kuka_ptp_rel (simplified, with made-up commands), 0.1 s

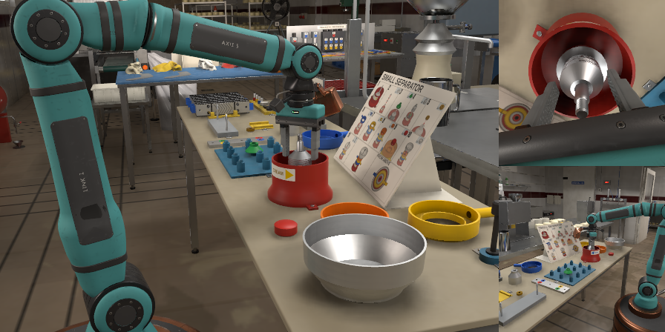R joints 9 -11 116 0 75 -33, 528 -75 104, 0 0 -100, -41 91 0, 67. Camera -234 -986 445, 53 79 -30, 83 -56 -3

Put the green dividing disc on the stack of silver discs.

PTP_REL {A1 0.06, A2 -0.08, A3 -0.43, A4 0.00, A5 0.51, A6 -0.06}
GRIP(72.1)
